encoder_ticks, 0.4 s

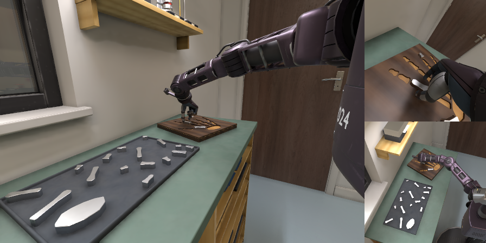R joints 89 55 -116 46 69 -70 111, 521 -584 49, 15 -4 -99, -27 -96 0, 20, tips 13 16 104, 13 60 105, 6 36 61, -8 34 55, -18 34 49. Torso joints 628. Base. Camera 202 182 260, 40 -88 -26, -91 -40 -2
3061,2671,724,2571,2829,1255,3315,20,13,16,104,13,60,105,6,36,61,-8,34,55,-18,34,49,628,0,0,2048

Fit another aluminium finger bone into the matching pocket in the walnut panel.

3141,2717,701,2790,2763,1229,3378,17,13,18,104,12,60,105,6,37,62,-8,34,55,-18,33,49,631,0,0,2048
